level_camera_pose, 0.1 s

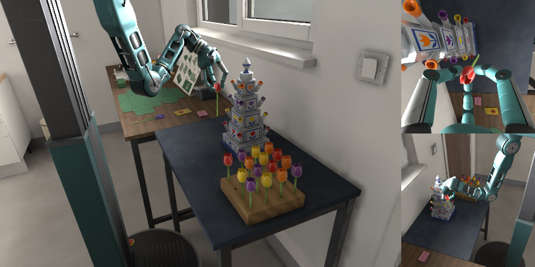R 45 334 1059, 26 96 -9, -90 28 33, 26, tips 0 -21 152, 19 11 152, -18 10 152. Base. Camera 608, -3 46 89, 100 7 0
R511584515526596491410528533026t500500500i500500500m500500500 B500500500

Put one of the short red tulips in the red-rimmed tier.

R518584526524596487408527527011t500501500i498498499m503498499
